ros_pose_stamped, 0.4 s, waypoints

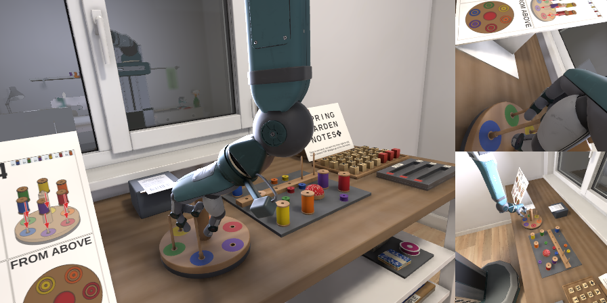R 498 306 81, 34 -3 -94, 60 77 19, 13, tips 15 27 124, 16 66 125, 6 44 74. Base. Camera 97 427 323, 87 -42 -26, -45 -89 -9
pose: {position: {x: 0.4984, y: 0.3059, z: 0.0810}, orientation: {x: 0.333, y: 0.927, z: 0.044, w: 0.170}}
gripper: {position: 0.0126}
thumb: {thumb_x: 0.0149, thumb_y: 0.0273, thumb_z: 0.1240}
index: {index_x: 0.0156, index_y: 0.0656, index_z: 0.1252}
middle: {middle_x: 0.0064, middle_y: 0.0441, middle_z: 0.0738}
base: {forward: 0.0000, left: 0.0000, turn_left: 0.000}

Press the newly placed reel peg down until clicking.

pose: {position: {x: 0.4937, y: 0.3053, z: 0.0649}, orientation: {x: 0.333, y: 0.926, z: 0.045, w: 0.171}}
gripper: {position: 0.0127}
thumb: {thumb_x: 0.0151, thumb_y: 0.0270, thumb_z: 0.1240}
index: {index_x: 0.0155, index_y: 0.0660, index_z: 0.1252}
middle: {middle_x: 0.0064, middle_y: 0.0436, middle_z: 0.0742}
